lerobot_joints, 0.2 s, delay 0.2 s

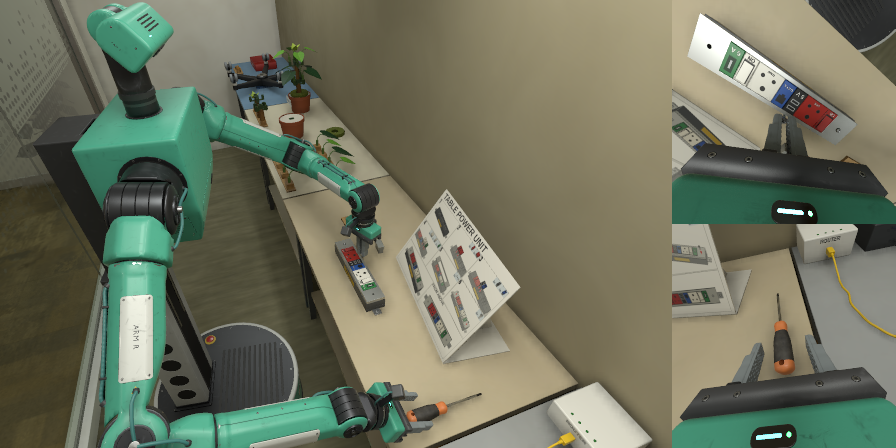R joints -8 57 -13 93 -126 17 1, 580 -516 59, 82 13 -56, 17 -99 1, 60. L joints 54 13 -73 86 56 -94 99, 561 -7 96, -2 0 -100, -55 83 1, 8. Torso joints 736. Base. Camera 362 -911 942, 10 78 -62, 99 -16 -4
{"right_j1.pos": -8.2, "right_j2.pos": 57.4, "right_j3.pos": -12.6, "right_j4.pos": 92.9, "right_j5.pos": -126.3, "right_j6.pos": 16.6, "right_j7.pos": 0.8, "right_grip.pos": 55, "left_j1.pos": 54.5, "left_j2.pos": 13.5, "left_j3.pos": -72.8, "left_j4.pos": 85.7, "left_j5.pos": 55.7, "left_j6.pos": -94.3, "left_j7.pos": 99.4, "left_grip.pos": 7, "t1.pos": 736.1, "forward.pos": 0.0, "left.pos": 0.0, "turn_left.pos": 0.0}

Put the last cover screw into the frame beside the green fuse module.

{"right_j1.pos": -8.3, "right_j2.pos": 57.4, "right_j3.pos": -12.4, "right_j4.pos": 93.1, "right_j5.pos": -126.4, "right_j6.pos": 16.7, "right_j7.pos": 0.9, "right_grip.pos": 55, "left_j1.pos": 52.2, "left_j2.pos": -0.8, "left_j3.pos": -68.5, "left_j4.pos": 73.8, "left_j5.pos": 48.2, "left_j6.pos": -96.9, "left_j7.pos": 136.4, "left_grip.pos": 0, "t1.pos": 735.2, "forward.pos": 0.0, "left.pos": 0.0, "turn_left.pos": 0.0}
